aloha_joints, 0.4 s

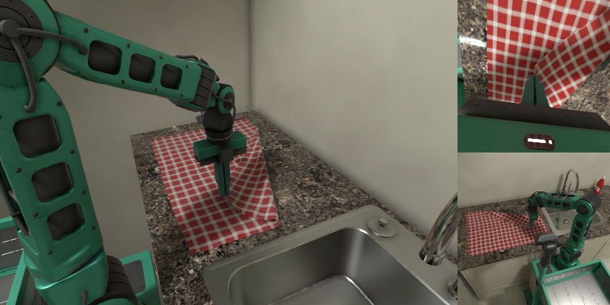R joints -13 -3 18 126 -1 56 -62, 590 143 960, 1 0 -100, 100 6 1, 3. Camera 396 -430 1444, 30 81 -51, 92 -38 -5
[-0.221, -0.045, 0.322, 2.192, -0.011, 0.971, -1.077, 0.02]

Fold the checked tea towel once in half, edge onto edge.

[-0.219, -0.087, 0.318, 2.274, -0.034, 0.930, -1.126, 0.00]
